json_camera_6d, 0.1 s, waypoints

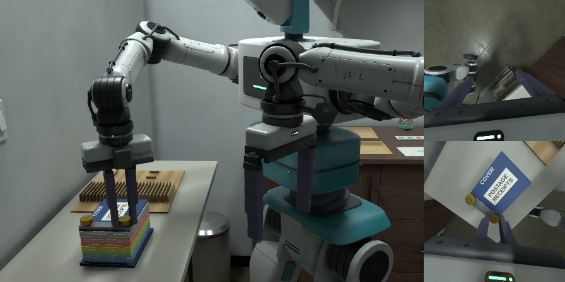R -177 158 890, 3 96 29, 90 -15 40, 25. L 116 128 740, 3 96 29, -71 22 -67, 122. Base. Camera 505, -3 -96 -29
{"right": {"position": [-0.177, 0.158, 0.890], "rotation": [-0.425, -0.246, 0.871, 0.905, -0.151, 0.398], "gripper": 0.025}, "left": {"position": [0.116, 0.128, 0.740], "rotation": [0.703, 0.188, -0.686, -0.711, 0.225, -0.666], "gripper": 0.122}, "base": [0.000, 0.000, 0.000]}

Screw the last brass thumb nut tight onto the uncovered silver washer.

{"right": {"position": [-0.177, 0.158, 0.890], "rotation": [-0.365, -0.255, 0.895, 0.931, -0.134, 0.341], "gripper": 0.020}, "left": {"position": [0.116, 0.128, 0.740], "rotation": [0.697, 0.192, -0.691, -0.717, 0.222, -0.661], "gripper": 0.122}, "base": [0.000, 0.000, 0.000]}
